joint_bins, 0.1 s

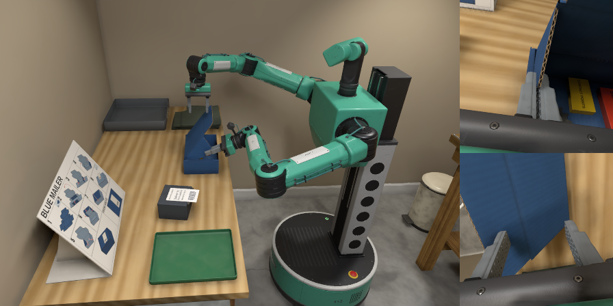R joints 107 22 -90 71 103 -102 -39, 682 -120 248, 0 0 -100, 100 -1 0, 66. L joints 83 25 -95 116 14 -88 93, 644 30 111, 92 -2 -39, -3 -100 -1, 2. Torso joints 509. Base. Camera 663 1304 880, -8 -85 -52, -100 8 2

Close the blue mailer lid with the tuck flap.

127 131 128 135 128 129 132 154 128 128 128 128 128 128 128 0 128 128 128 128
